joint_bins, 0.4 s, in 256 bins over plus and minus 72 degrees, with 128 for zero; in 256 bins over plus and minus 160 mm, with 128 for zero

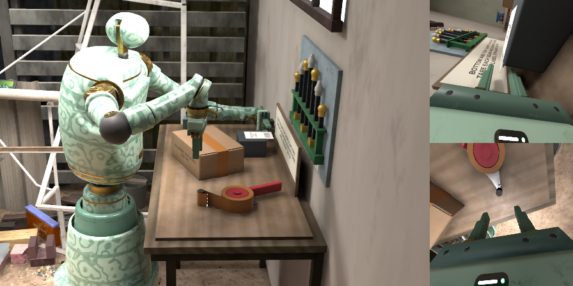R joints 110 69 -82 118 146 -129 96, 431 -328 1013, 1 0 -100, 0 -100 0, 55. L joints 58 20 -2 37 141 -109 28, 650 222 886, 25 -97 0, 1 0 -100, 34. Torso joints 250. Base. Camera 661 -1893 1693, -10 92 -38, 99 12 2

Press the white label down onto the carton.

128 128 128 128 128 128 128 127 127 124 127 131 123 135 126 78 128 128 128 128
